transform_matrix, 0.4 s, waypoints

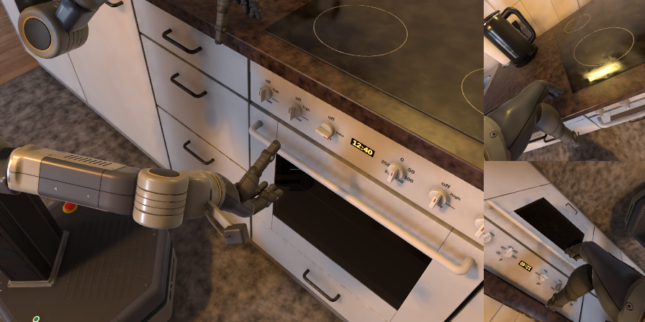R 547 -146 819, 71 71 0, 4 -4 -100, 96, tips 15 -12 123, 21 106 124, 4 106 126, -13 107 122, -28 104 103. L 490 126 935, 8 -11 -99, -62 -79 4, 96, tips 15 12 123, 21 -106 124, 4 -106 125, -13 -107 122, -28 -104 102. Camera 499 -604 1386, -1 65 -76, 100 -1 -2
right matrix: 0.705 0.042 0.708 0.547 -0.707 -0.043 0.706 -0.146 0.060 -0.998 -0.001 0.819; gripper: 0.096; thumb: 0.015 -0.012 0.123; index: 0.021 0.106 0.124; middle: 0.004 0.106 0.126; ring: -0.013 0.107 0.122; little: -0.028 0.104 0.103
left matrix: 0.783 -0.617 0.082 0.490 -0.607 -0.786 -0.114 0.126 0.135 0.039 -0.990 0.935; gripper: 0.096; thumb: 0.015 0.012 0.123; index: 0.021 -0.106 0.124; middle: 0.004 -0.106 0.125; ring: -0.013 -0.107 0.122; little: -0.028 -0.104 0.102

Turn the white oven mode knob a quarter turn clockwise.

done
